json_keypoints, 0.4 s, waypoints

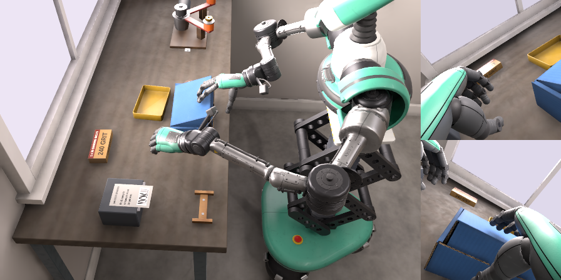R 470 31 974, 42 14 -89, 91 -4 42, 91, tips 15 -6 125, 21 100 125, 4 100 125, -13 100 121, -27 98 106. L 604 211 962, 15 -35 -93, -93 27 -25, 39, tips 15 -24 124, 21 -87 125, 4 -68 126, -13 -70 122, -27 -72 109. Base. Camera 444 1022 1905, 3 -66 -75, -100 -5 1
{"right": {"points": [419.3, 14.1, 1080.9, 419.9, 33.4, 950.1, 520.5, 29.3, 997.1], "thumb": [15.0, -6.4, 124.5], "index": [21.3, 99.6, 125.5], "middle": [4.1, 99.8, 125.4], "ring": [-12.9, 100.5, 121.4], "little": [-27.4, 97.6, 105.8]}, "left": {"points": [586.3, 253.1, 1072.6, 576.5, 219.1, 954.2, 631.1, 202.9, 969.0], "thumb": [14.9, -23.9, 124.4], "index": [20.8, -87.5, 125.5], "middle": [4.0, -68.1, 125.5], "ring": [-12.8, -69.6, 121.9], "little": [-27.4, -72.0, 109.3]}, "base": [0.0, 0.0, 0.000]}

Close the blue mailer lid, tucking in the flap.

{"right": {"points": [397.2, 14.0, 1044.7, 400.0, 33.4, 914.1, 499.4, 28.5, 962.3], "index": [21.3, 100.0, 125.1], "middle": [4.1, 98.9, 125.1], "ring": [-12.9, 99.4, 121.4], "little": [-27.7, 99.5, 105.5]}, "left": {"points": [557.9, 314.3, 1066.8, 584.7, 290.9, 949.6, 628.2, 284.1, 971.2], "thumb": [14.9, -26.5, 124.0], "index": [20.8, -72.6, 125.2], "middle": [4.0, -67.0, 125.0], "ring": [-12.8, -67.7, 121.9], "little": [-27.3, -70.1, 109.3]}, "base": [0.0, -0.1, 0.000]}
